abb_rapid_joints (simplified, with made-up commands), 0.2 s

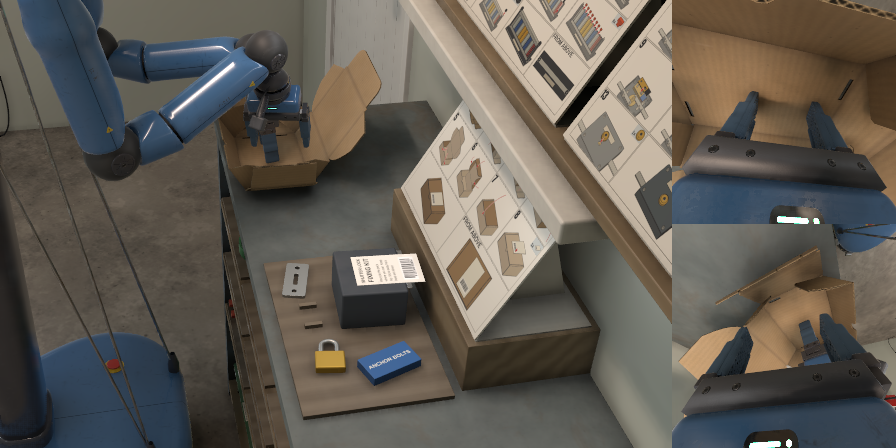R joints -20 5 112 11 -104 -48, 458 -34 127, 15 26 -95, -95 32 -7, 90. L joints -16 2 97 -2 -92 15, 461 114 16, 13 0 -99, 2 100 0, 66. Torso joints 769. Base. Camera 160 -1668 1124, 20 79 -59, 97 -22 3
T_ROB_R: MoveAbsJ [-19.8,5.0,112.4,11.3,-103.6,-48.3], v10, fine, tool0;
T_ROB_R: g_MoveTo 90.1;
T_ROB_L: MoveAbsJ [-16.0,1.8,97.5,-2.0,-92.0,14.6], v10, fine, tool0;
T_ROB_L: g_MoveTo 65.6;
Set_torso [769.5];
Set_base [0.0,0.0,0.0];

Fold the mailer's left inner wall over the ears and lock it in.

T_ROB_R: MoveAbsJ [-15.1,7.5,104.3,18.2,-104.9,-66.1], v200, fine, tool0;
T_ROB_L: MoveAbsJ [-16.1,1.7,95.8,-2.1,-90.4,14.6], v40, fine, tool0;
T_ROB_L: g_MoveTo 66.1;
